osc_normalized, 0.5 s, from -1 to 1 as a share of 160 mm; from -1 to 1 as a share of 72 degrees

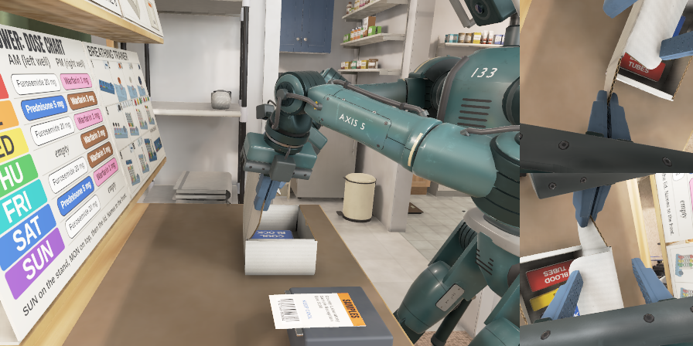R 523 59 207, 61 25 -75, 78 0 63, 65. L 536 140 170, 21 -33 -92, -97 -16 -17, 2. Base. Camera 596 795 387, -8 -97 -24, -100 7 3

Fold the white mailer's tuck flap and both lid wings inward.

[0.036, -0.193, 0.319, 0.001, 0.260, -0.004, -0.19, 0.000, 0.000, 0.000, 0.000, 0.000, 0.000, 1.00, 0.000, 0.000, 0.000]
